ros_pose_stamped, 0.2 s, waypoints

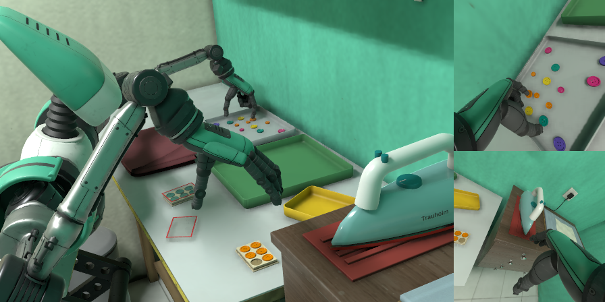R 451 -389 1081, 0 -1 -100, 100 0 0, 96, tips 15 -12 123, 21 106 124, 4 106 125, -13 107 122, -28 104 102. L 540 617 832, -20 2 -98, -98 9 20, 49, tips 15 -3 125, 15 -90 125, 7 -44 74, -9 -40 66, -21 -39 59. Base. Camera 421 -1155 1505, 3 91 -41, 99 -9 -11
right_pose: {position: {x: 0.4506, y: -0.3892, z: 1.0810}, orientation: {x: 0.707, y: 0.707, z: -0.001, w: 0.004}}
right_gripper: {position: 0.0960}
right_thumb: {thumb_x: 0.0150, thumb_y: -0.0120, thumb_z: 0.1231}
right_index: {index_x: 0.0211, index_y: 0.1056, index_z: 0.1242}
right_middle: {middle_x: 0.0040, middle_y: 0.1063, middle_z: 0.1253}
right_ring: {ring_x: -0.0125, ring_y: 0.1067, ring_z: 0.1216}
right_little: {little_x: -0.0281, little_y: 0.1044, little_z: 0.1022}
left_pose: {position: {x: 0.5397, y: 0.6170, z: 0.8322}, orientation: {x: 0.671, y: -0.735, z: -0.072, w: 0.067}}
left_gripper: {position: 0.0492}
left_thumb: {thumb_x: 0.0154, thumb_y: -0.0028, thumb_z: 0.1245}
left_index: {index_x: 0.0150, index_y: -0.0904, index_z: 0.1254}
left_middle: {middle_x: 0.0066, middle_y: -0.0435, middle_z: 0.0744}
left_ring: {ring_x: -0.0095, ring_y: -0.0400, ring_z: 0.0659}
left_little: {little_x: -0.0209, little_y: -0.0393, little_z: 0.0591}
base: {forward: 0.0000, left: 0.0000, turn_left: 0.000}

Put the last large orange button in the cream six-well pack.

right_pose: {position: {x: 0.4505, y: -0.3891, z: 1.0812}, orientation: {x: 0.707, y: 0.707, z: -0.001, w: 0.004}}
left_pose: {position: {x: 0.5448, y: 0.6166, z: 0.8442}, orientation: {x: 0.671, y: -0.735, z: -0.072, w: 0.065}}
left_gripper: {position: 0.0405}
left_thumb: {thumb_x: 0.0154, thumb_y: -0.0099, thumb_z: 0.1160}
left_index: {index_x: 0.0155, index_y: -0.0806, index_z: 0.1108}
left_middle: {middle_x: 0.0066, middle_y: -0.0436, middle_z: 0.0745}
left_ring: {ring_x: -0.0096, ring_y: -0.0400, ring_z: 0.0654}
left_little: {little_x: -0.0207, little_y: -0.0392, little_z: 0.0592}
base: {forward: 0.0000, left: -0.0001, turn_left: 0.000}
